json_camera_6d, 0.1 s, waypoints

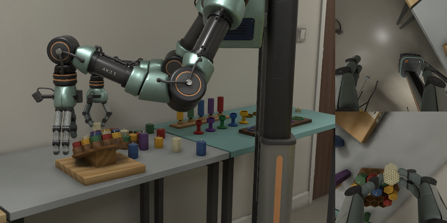R -286 47 2068, -1 98 22, -98 -5 19, 28, tips 0 -23 145, 12 23 146, -12 23 146. L -258 75 1308, 0 98 22, 3 -22 98, 126, tips 0 75 145, 12 -74 147, -12 -74 147. Base. Camera 608, 1 -98 -22
{"right": {"position": [-0.286, 0.047, 2.068], "rotation": [-0.201, 0.213, -0.956, -0.979, -0.053, 0.194], "gripper": 0.028, "thumb": [0.000, -0.023, 0.145], "index": [0.012, 0.023, 0.146], "middle": [-0.012, 0.023, 0.146]}, "left": {"position": [-0.258, 0.075, 1.308], "rotation": [-1.000, -0.009, 0.027, 0.028, -0.220, 0.975], "gripper": 0.126, "thumb": [0.000, 0.075, 0.145], "index": [0.012, -0.074, 0.147], "middle": [-0.012, -0.074, 0.147]}, "base": [0.000, 0.000, 0.000]}

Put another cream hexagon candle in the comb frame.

{"right": {"position": [-0.266, 0.009, 2.100], "rotation": [-0.243, 0.211, -0.947, -0.970, -0.062, 0.235], "gripper": 0.013, "thumb": [0.000, -0.006, 0.138], "index": [0.012, 0.009, 0.142], "middle": [-0.012, 0.009, 0.141]}, "left": {"position": [-0.258, 0.075, 1.309], "rotation": [-1.000, -0.010, 0.026, 0.028, -0.219, 0.975], "gripper": 0.126, "thumb": [0.000, 0.075, 0.145], "index": [0.012, -0.074, 0.147], "middle": [-0.012, -0.074, 0.147]}, "base": [0.000, 0.000, 0.000]}
